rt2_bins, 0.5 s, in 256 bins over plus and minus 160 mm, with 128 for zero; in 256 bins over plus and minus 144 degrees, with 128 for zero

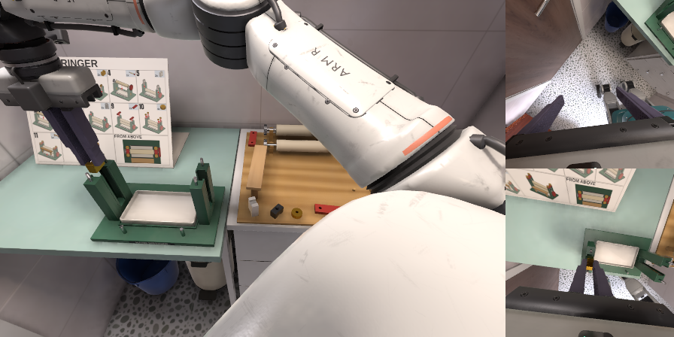R 591 -103 1053, 0 1 -100, -77 -64 0, 16. L 335 286 1176, 0 0 -100, 0 -100 0, 128. Base. Head -48 42. Camera 126 -62 1334, 50 -55 -67, -74 -67 0

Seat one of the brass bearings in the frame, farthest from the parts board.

0 130 128 120 128 128 128 241 128 128 128 128 128 128 0 128 128 128 128 128
